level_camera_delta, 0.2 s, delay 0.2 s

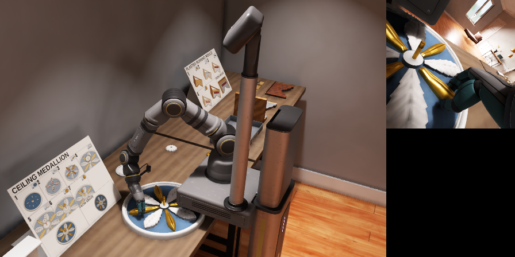R -172 1120 1343, 0 100 0, 34 0 -94, 25, tips 13 21 104, 18 58 105, 4 58 105. Base. Camera 1146, 2 48 88, 100 -4 0

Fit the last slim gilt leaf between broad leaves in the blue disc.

R500500500500500500501t500499500i500501500m500501500
